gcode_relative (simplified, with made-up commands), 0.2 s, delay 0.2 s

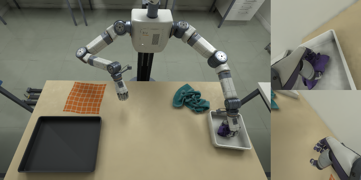R 490 -190 121, 3 2 -100, 90 43 3, 36, tips 15 22 124, 21 72 125, 4 73 125, -12 73 122, -27 75 109. L 717 529 25, 7 2 -100, -96 -25 -7, 51, tips 15 -14 124, 21 -80 125, 4 -80 125, -13 -81 122, -28 -82 109. Base. Camera 1003 -124 992, -54 1 -84, 0 100 2

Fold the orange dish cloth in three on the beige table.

T1 G91 G1 X0.0 Y0.0 Z0.0 A0.0 B0.0 C0.0 S35.2
T2 G91 G1 X0.0 Y0.0 Z0.0 A0.0 B0.0 C0.0 S60.7
T2 M100 (thumb) -0.1 2.7 0.0
T2 M100 (index) 0.0 -2.7 0.0
T2 M100 (middle) 0.0 -2.7 0.0
T2 M100 (ring) 1.0 -2.7 0.0
T2 M100 (little) -0.1 -3.0 0.0
